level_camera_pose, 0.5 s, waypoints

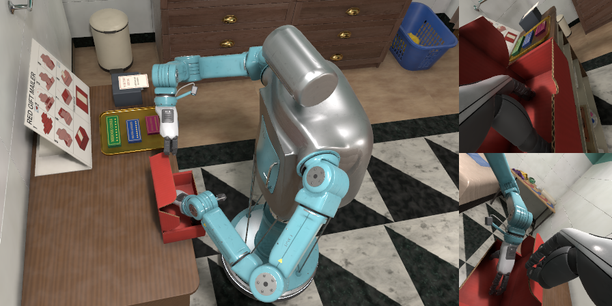R -92 989 779, 1 99 -14, 7 -14 -99, 0, tips 14 45 122, 22 54 126, 3 49 125. L -59 1220 699, -2 100 1, 72 2 -69, 96, tips 16 12 122, 22 -106 124, 4 -109 124. Base. Camera 1234, 7 78 62, 100 -8 0
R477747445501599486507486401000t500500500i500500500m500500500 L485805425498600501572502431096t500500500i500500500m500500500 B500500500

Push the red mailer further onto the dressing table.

R477745447501599486507486401000t499500501i499498499 L486807424500600501573501431089t502495500m501513503
